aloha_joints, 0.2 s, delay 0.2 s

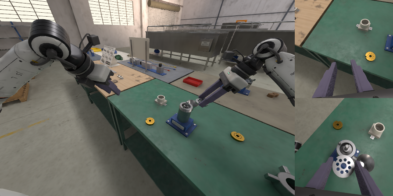R joints 83 19 -49 56 -95 100 -51, 605 -98 207, 3 48 -88, 100 -7 0, 57. L joints 81 68 -48 127 -103 99 52, 468 300 260, 59 0 -81, 0 -100 0, 37. Torso joints 351. Camera 154 29 488, 78 27 -57, 32 -95 0
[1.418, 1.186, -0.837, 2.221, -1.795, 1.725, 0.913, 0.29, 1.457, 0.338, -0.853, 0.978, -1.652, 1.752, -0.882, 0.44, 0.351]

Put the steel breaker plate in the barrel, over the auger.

[1.418, 1.187, -0.836, 2.221, -1.794, 1.724, 0.913, 0.29, 1.491, 0.281, -0.866, 0.885, -1.644, 1.769, -0.986, 0.37, 0.351]
